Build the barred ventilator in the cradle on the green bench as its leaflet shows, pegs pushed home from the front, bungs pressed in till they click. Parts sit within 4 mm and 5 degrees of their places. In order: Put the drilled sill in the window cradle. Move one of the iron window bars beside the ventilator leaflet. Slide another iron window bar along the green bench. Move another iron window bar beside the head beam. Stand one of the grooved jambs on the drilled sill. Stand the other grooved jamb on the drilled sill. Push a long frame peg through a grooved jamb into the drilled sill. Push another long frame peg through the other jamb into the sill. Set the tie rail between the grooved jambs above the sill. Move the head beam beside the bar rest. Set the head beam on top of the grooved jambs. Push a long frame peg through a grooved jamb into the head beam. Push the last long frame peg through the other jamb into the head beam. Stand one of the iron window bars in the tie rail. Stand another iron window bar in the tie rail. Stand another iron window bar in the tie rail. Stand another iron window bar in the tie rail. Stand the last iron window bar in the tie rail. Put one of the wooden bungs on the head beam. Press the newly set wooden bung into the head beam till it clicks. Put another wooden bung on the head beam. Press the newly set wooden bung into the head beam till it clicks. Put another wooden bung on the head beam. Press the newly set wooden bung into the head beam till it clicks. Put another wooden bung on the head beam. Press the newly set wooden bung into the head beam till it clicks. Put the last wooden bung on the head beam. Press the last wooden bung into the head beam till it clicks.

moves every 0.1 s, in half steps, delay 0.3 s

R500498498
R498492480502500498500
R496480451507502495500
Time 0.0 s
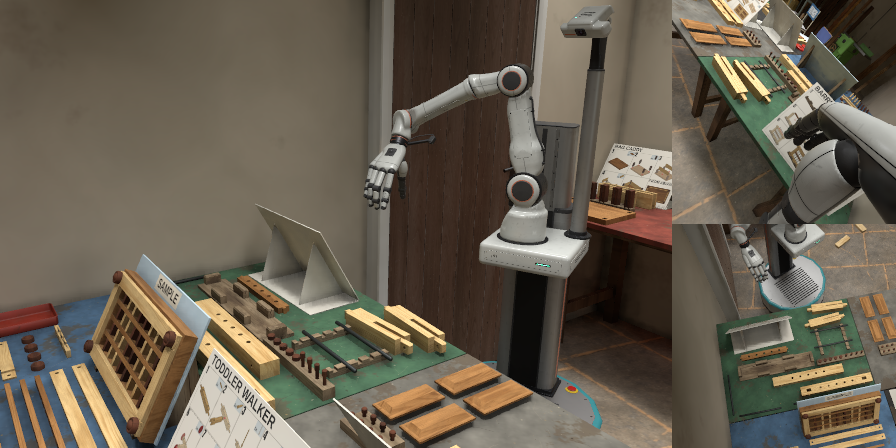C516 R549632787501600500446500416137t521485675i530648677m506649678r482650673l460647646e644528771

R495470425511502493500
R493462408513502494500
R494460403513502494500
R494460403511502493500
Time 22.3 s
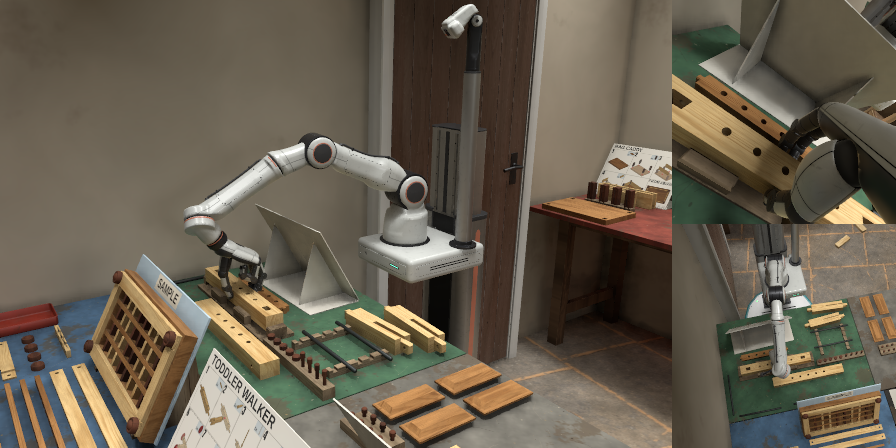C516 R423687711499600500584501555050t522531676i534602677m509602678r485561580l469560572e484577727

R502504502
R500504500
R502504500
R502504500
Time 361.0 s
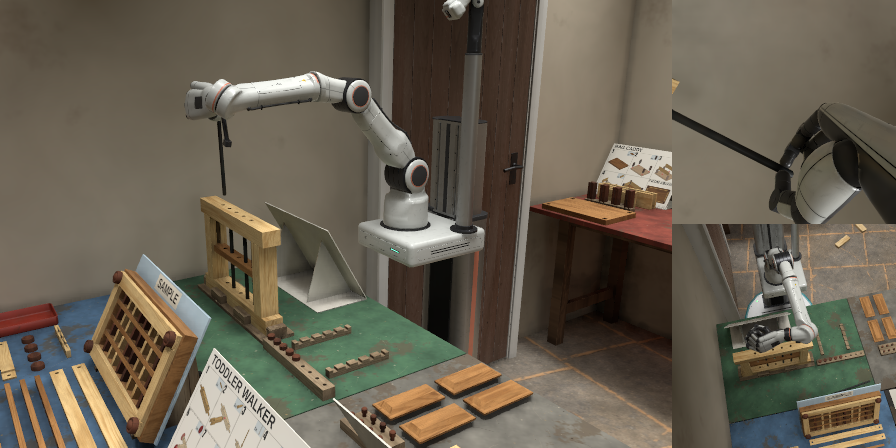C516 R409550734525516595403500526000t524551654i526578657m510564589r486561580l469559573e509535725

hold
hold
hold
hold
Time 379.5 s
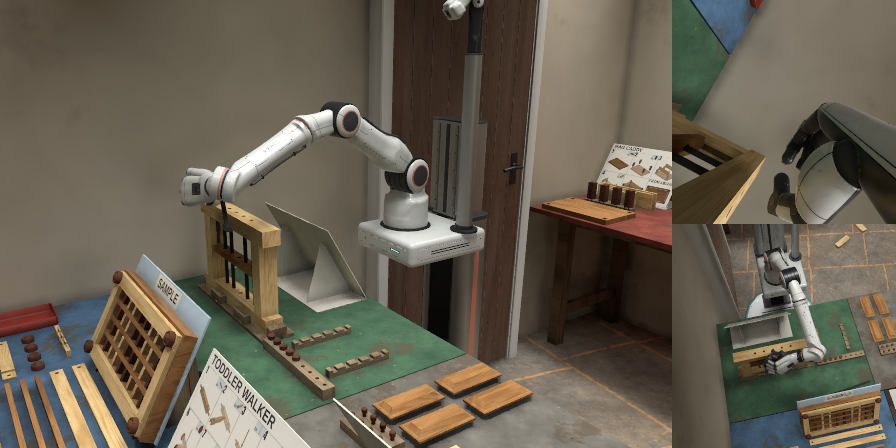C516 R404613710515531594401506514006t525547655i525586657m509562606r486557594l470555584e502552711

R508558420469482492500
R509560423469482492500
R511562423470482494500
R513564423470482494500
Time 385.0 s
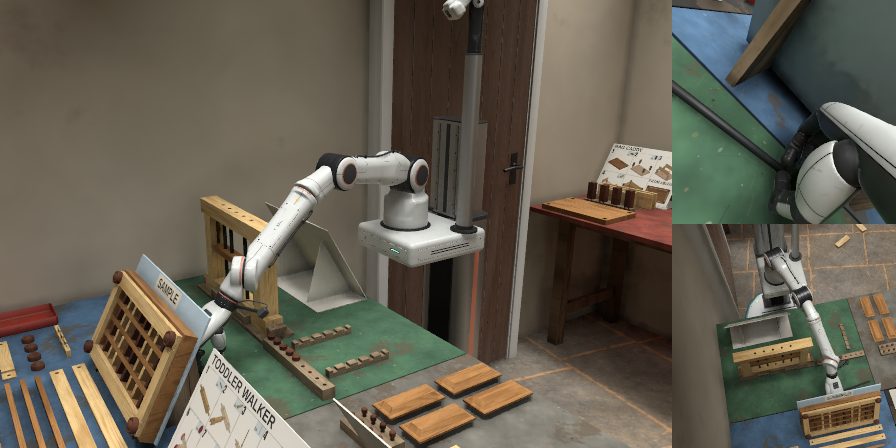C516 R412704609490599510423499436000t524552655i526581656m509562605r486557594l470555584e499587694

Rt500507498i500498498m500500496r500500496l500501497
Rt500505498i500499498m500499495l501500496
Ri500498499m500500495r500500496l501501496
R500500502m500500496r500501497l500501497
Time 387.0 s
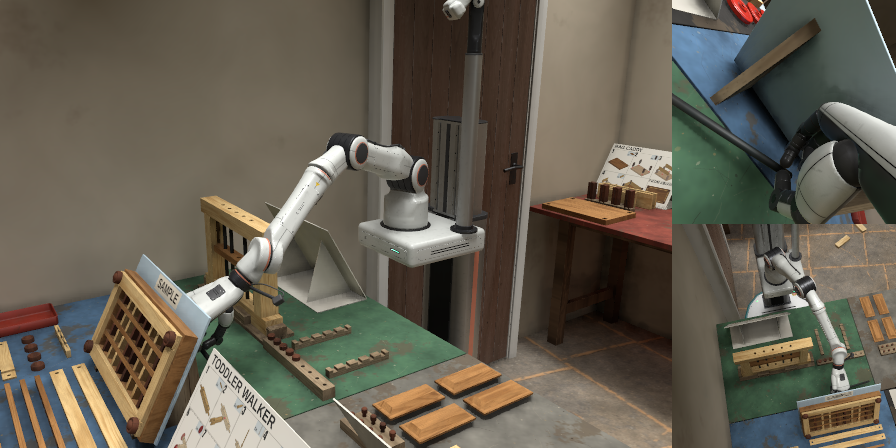C516 R413681607466592517428486433000t525551654i526578656m509562596r486559585l469557577e508570693

R522438483507480529500t501509496l500500498
R520448482509480529500m500501498r500501498l500500498
R518454484511482529500
R518462486513482528500
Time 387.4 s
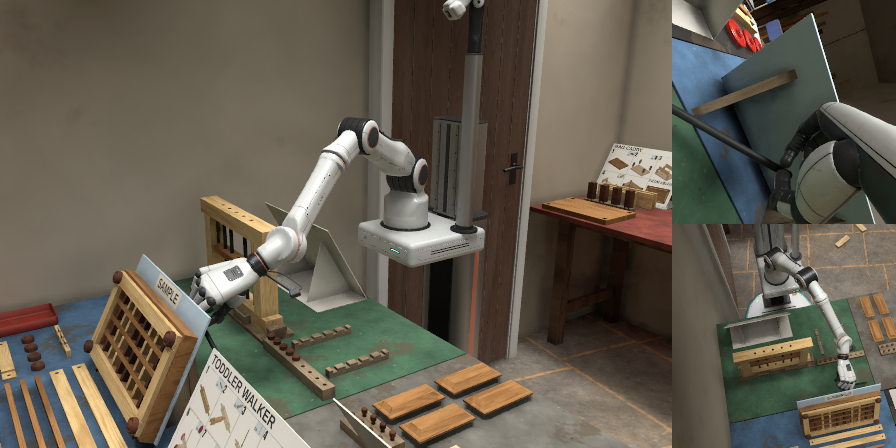C516 R415663603442580517442474423000t525552655i526578657m509563592r486560582l469559575e515560694

R520464484513480528500
R518468484511480528500
R518470486511480528500
R518474486513478526500
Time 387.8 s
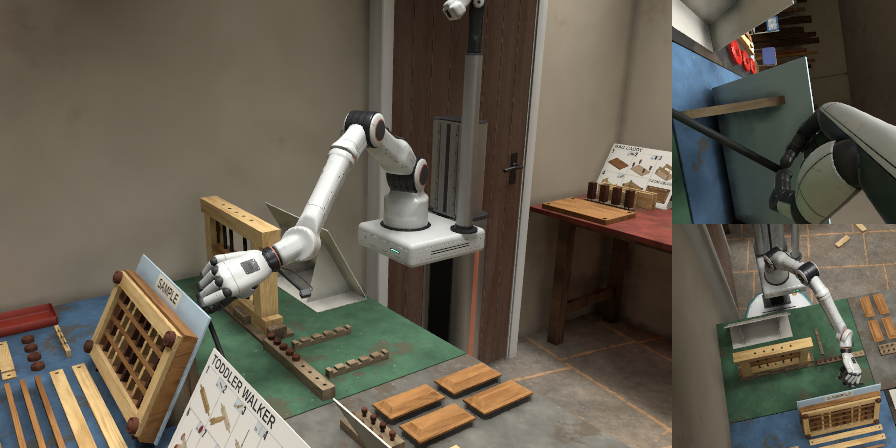C516 R418653598424564512461469413000t525552655i526578657m509564590r486561580l469559573e519556694

R518474484513476524500
R518478484513476524500
R518480484513476522500
R518480484514474520500
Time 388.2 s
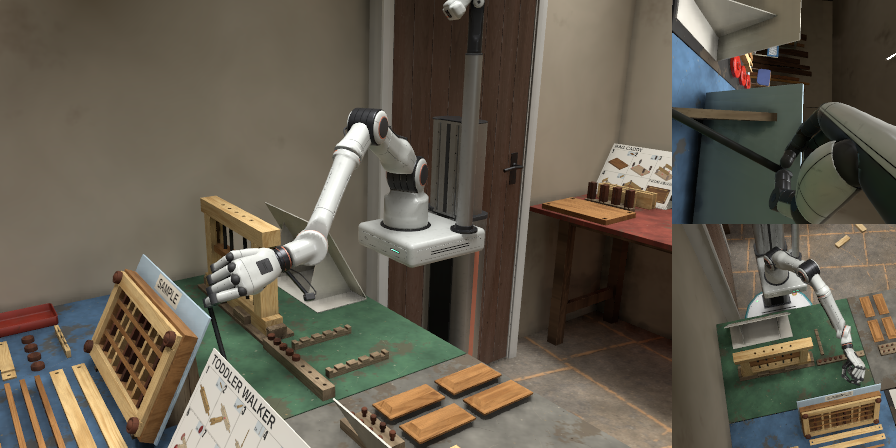C516 R422645594411545503482472406000t525552655i526578657m509564590r486561580l469559573e521554694

R518478486516474520500
R516476486516474520500
R514474486516474518500
R514468486514474514500
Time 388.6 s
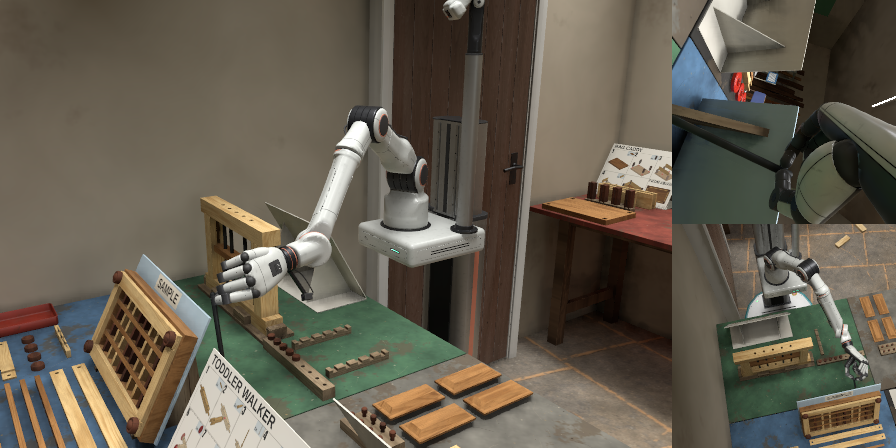C516 R426640588405528488508483402000t525552655i526578657m509564590r486561580l469559573e521552696

R511454491513476512500
R505430511509482507500
R496414530504490500500
R493436525
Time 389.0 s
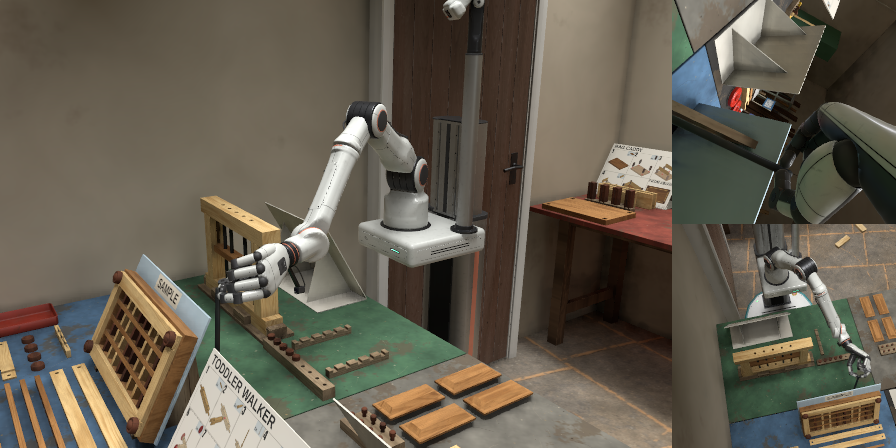C516 R430635584405518474526496403000t525552655i526578657m509564590r486561580l469559573e520549698

R495476511
hold
hold
hold
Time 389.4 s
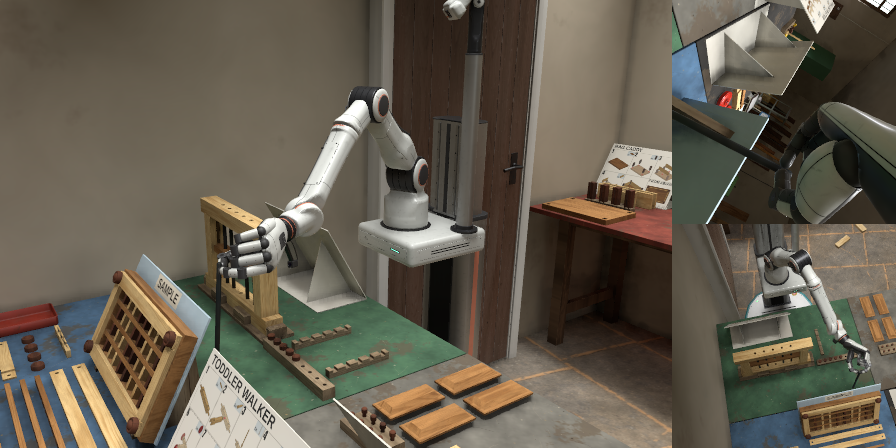C516 R431620586407516466535501406000t525553655i526578657m509564590r486561580l469559573e522540706

hold
R502494504
R501494506
hold
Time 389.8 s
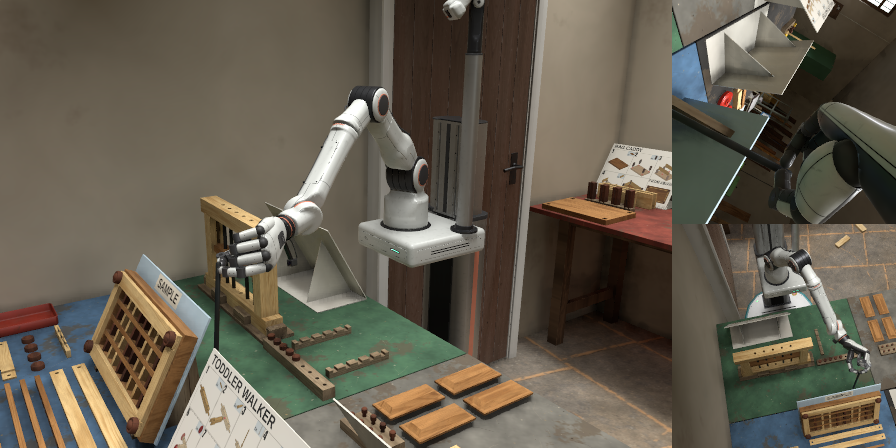C516 R430621586407517466534501406000t525553655i526578657m509564590r486561580l469559573e522540707

R500496504
hold
hold
R498460532500494500500t499508496i502491495m500500499r499501499l501501499
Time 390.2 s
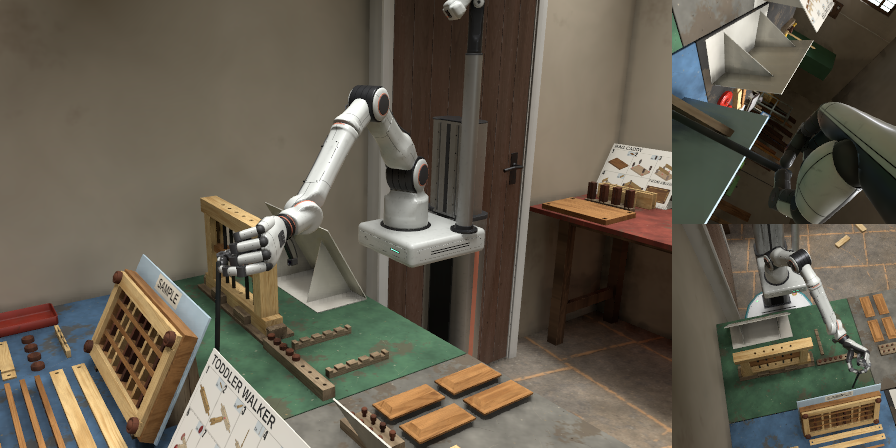C516 R430620587407517466534501406000t525553655i526578657m509564590r486561580l469559573e522540707

R494426564500490502500
R490410583498488500500
R490422585500488498500
R488426585500488500500
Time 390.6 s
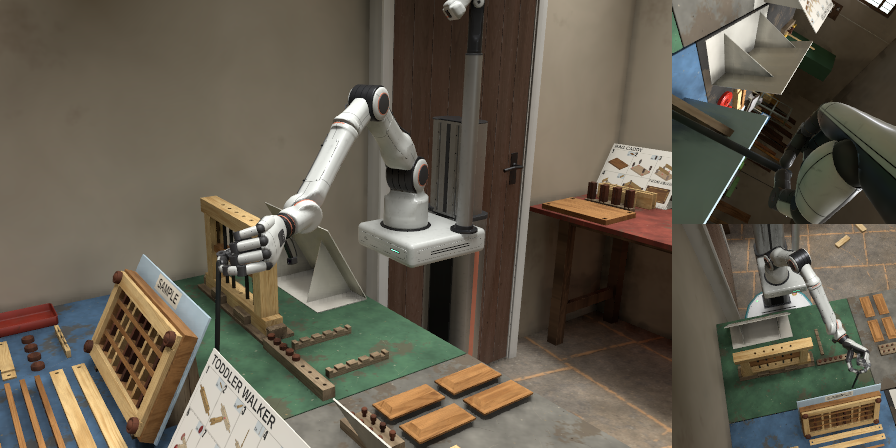C516 R430618588408517465536501407000t525553655i526578657m509564590r486561580l469559572e523537709

R485428587500488500500
R485432593500486500500
R484436595500486500500
R484440597500488500500
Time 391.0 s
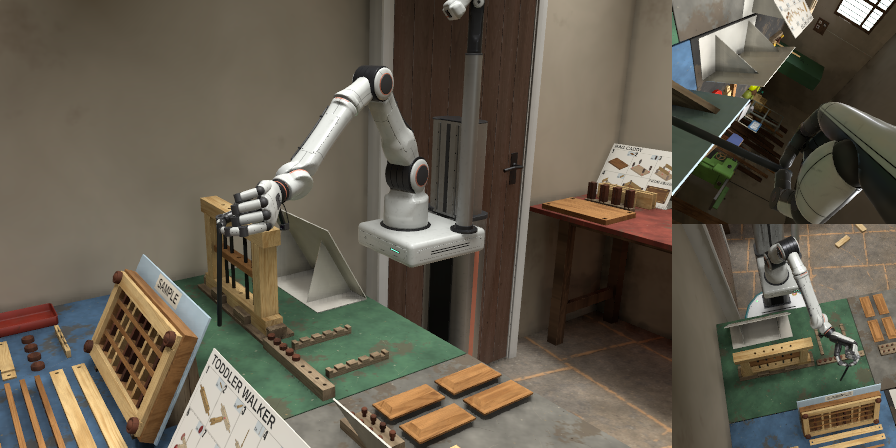C516 R428601606412516456545500410000t525553655i527578657m509564589r485561579l469560572e527525726

R482442597500490500500
R484444599500488500500
R484446601502488500500
R486450601502488500500
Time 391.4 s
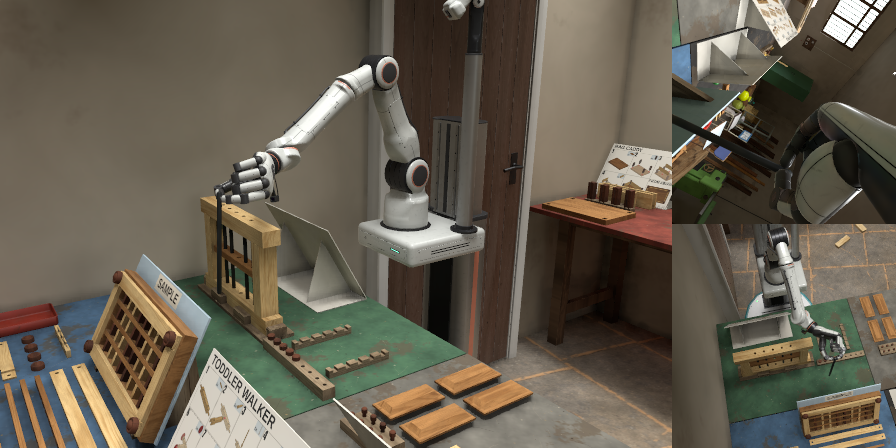C516 R426587625417516447554500416000t525553655i526578657m509564589r485561579l469560572e531519740

R488450601500488500500
R488450601500490500500
R488448599502490500500
R490448598502490500500
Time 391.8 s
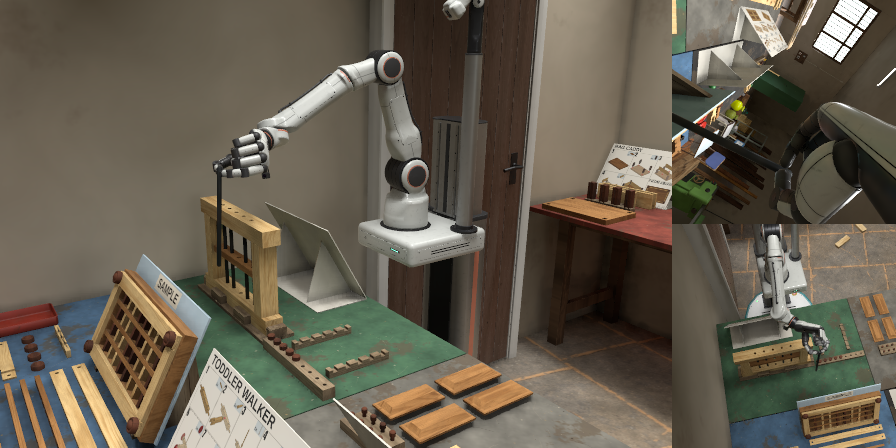C516 R423576646422516439562500422000t525553655i527578657m509564589r485561579l469560572e536516750

R492448600500490500500
R494448598500490500500
R496448598500490500500
R500448601500492500500
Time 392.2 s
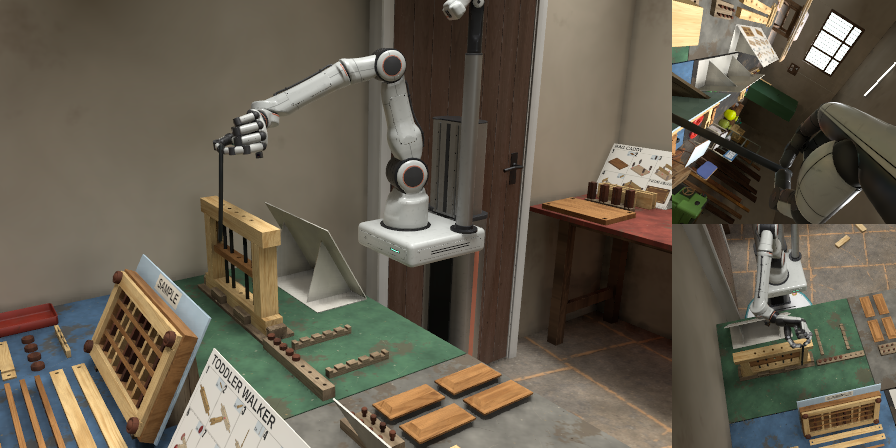C516 R421565667428516432569501427000t525553655i527578657m509564589r485561579l469560572e539515756

R502454599500492498500
R504464599500492498500
R503480595500492500500
R502506567
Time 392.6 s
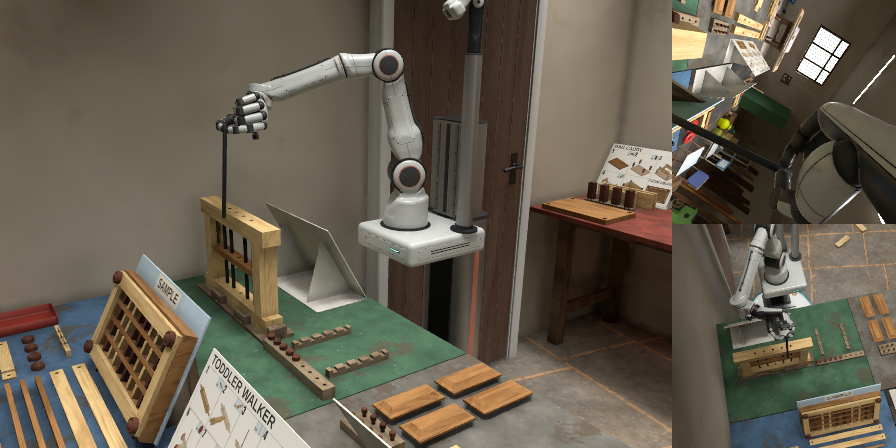C516 R421553691434516427574500433000t525553655i527578657m509564589r485561579l469560572e538515760

R503528539
R502522514
R502508504500500500500
hold
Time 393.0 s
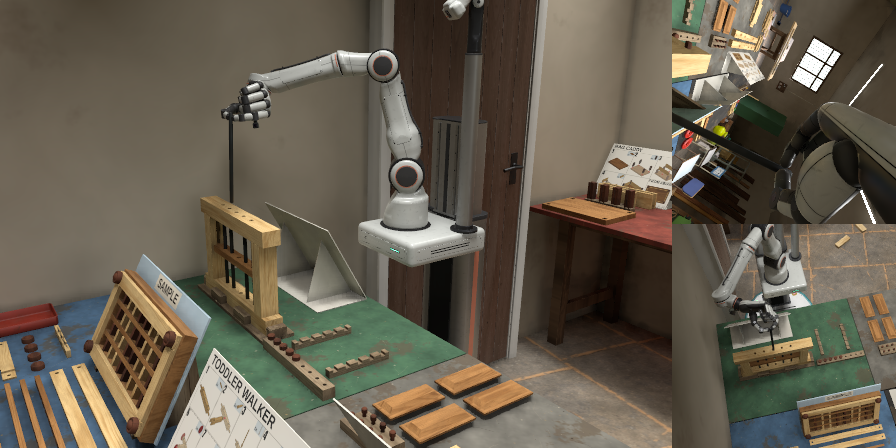C516 R422551707438516424577500437000t525553655i527578657m509564589r485561579l469560572e536516763

hold
hold
hold
R504498498
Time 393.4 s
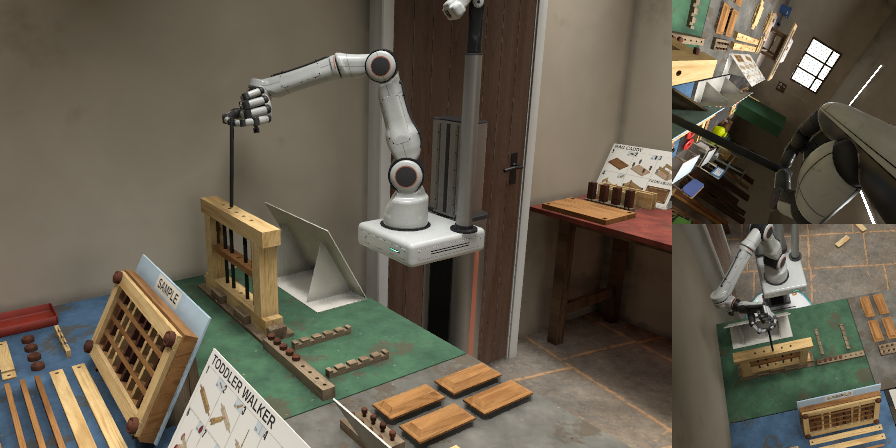C516 R422554709438516423578499437000t525553655i527578657m509564589r485561579l469560572e535516763

R504500497
hold
hold
R504500502
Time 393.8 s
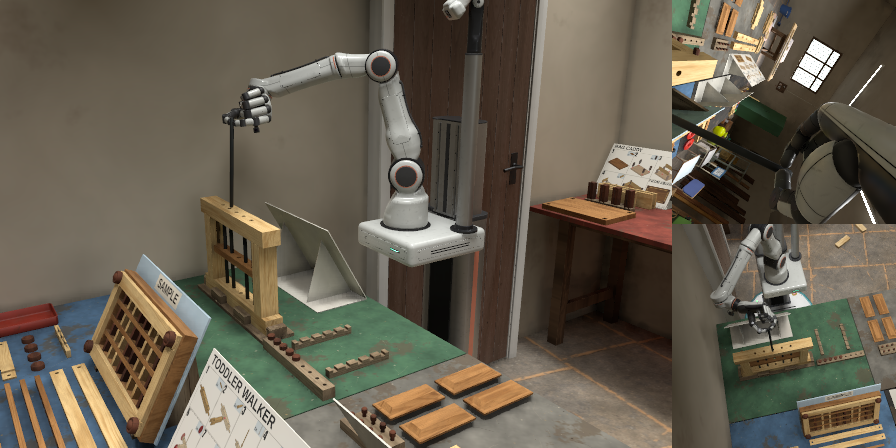C516 R422554709438516423577499437000t525553655i527578657m509564589r485561579l469560572e535516763

R505502505
R507504505
R507504505
R505504505
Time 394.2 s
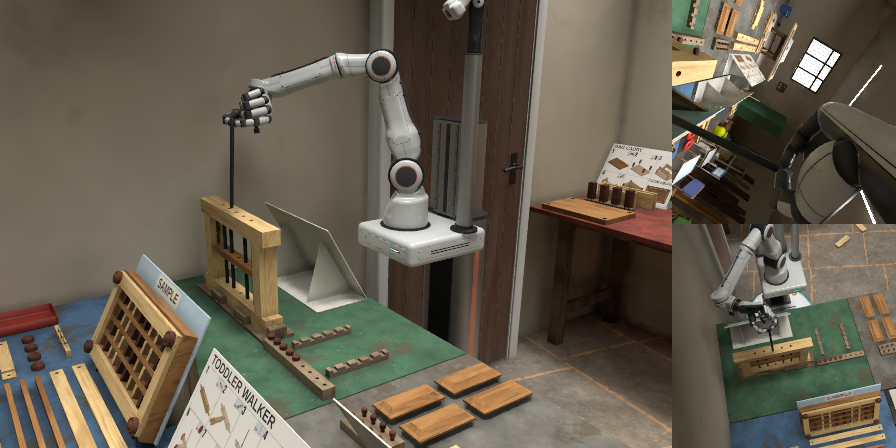C516 R422555709438516424577499437000t525553655i527578657m509564589r485561579l469560572e536516763

R506504503
R508504503
R507502505
hold
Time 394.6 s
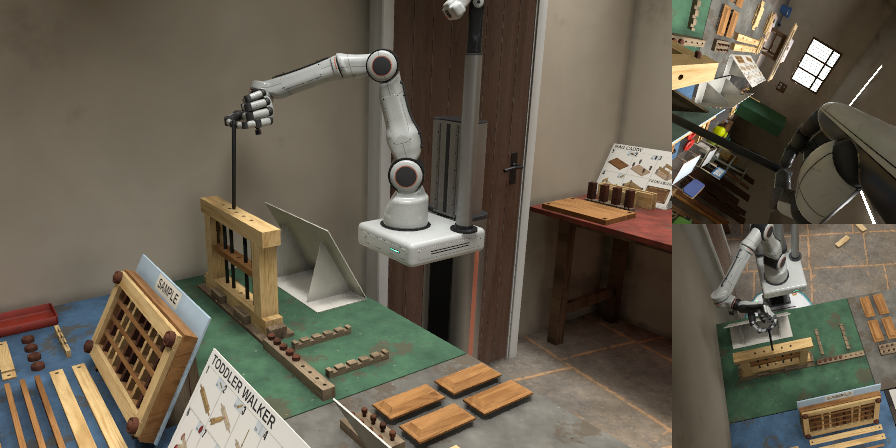C516 R423556710438516424577499437000t525553655i527578657m509564589r485561579l469560572e536516763

hold
hold
R502500500
hold
